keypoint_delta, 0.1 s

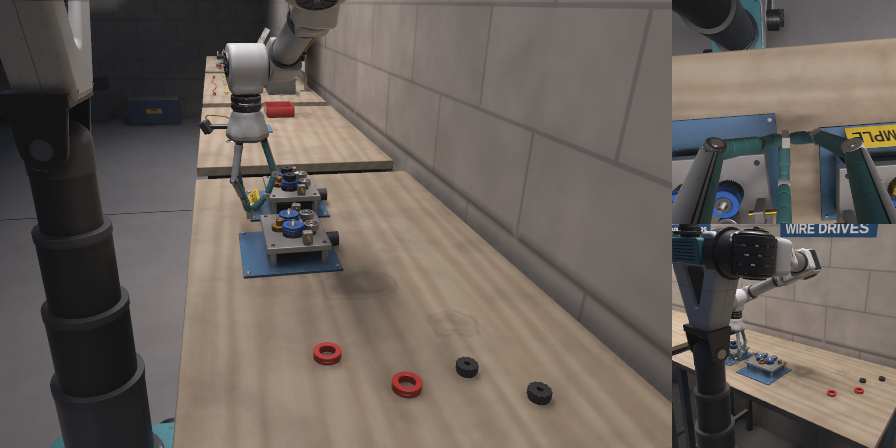R -173 400 1060, 0 100 0, 38 0 93, 6, tips 0 -8 199, 10 7 199, -8 5 199. Base. Camera 1281, 1 38 92, 100 -2 0

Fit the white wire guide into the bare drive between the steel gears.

R515452488496499510504499490t500511496i485490494m511493495 B500500500
